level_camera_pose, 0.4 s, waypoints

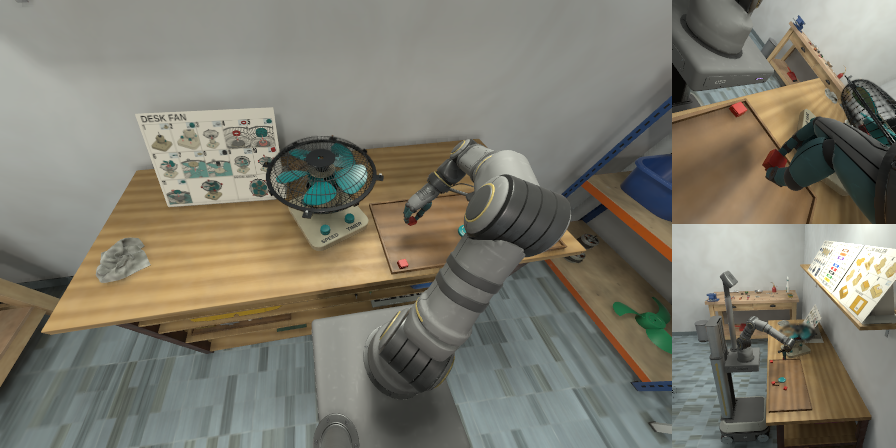R 226 522 416, 0 100 0, -94 0 -34, 9, tips 13 24 105, 13 54 105, 5 38 53. Base. Head -9 53. Camera 606, 0 79 61, 100 0 0
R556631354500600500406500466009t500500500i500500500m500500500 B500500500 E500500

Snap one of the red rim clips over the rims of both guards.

R550620358499600500401499514000t501513497i501488497
